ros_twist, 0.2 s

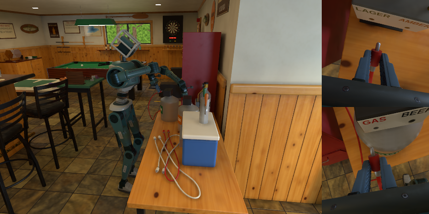R 320 123 1067, 48 -1 -88, -2 -100 0, 17. L 606 205 937, 38 4 -92, 9 -100 0, 17. Base. Camera 735 -1687 1605, -20 91 -36, 98 21 -1

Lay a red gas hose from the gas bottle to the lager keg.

right_twist: {linear: {x: 0.000, y: 0.000, z: 0.000}, angular: {x: 0.02, y: 0.02, z: 0.00}}
right_gripper: {position: 0.000}
left_twist: {linear: {x: 0.002, y: 0.001, z: 0.000}, angular: {x: 0.00, y: 0.00, z: 0.00}}
left_gripper: {position: 0.000}
cmd_vel: {linear: {x: 0.000, y: 0.000}, angular: {z: 0.00}}
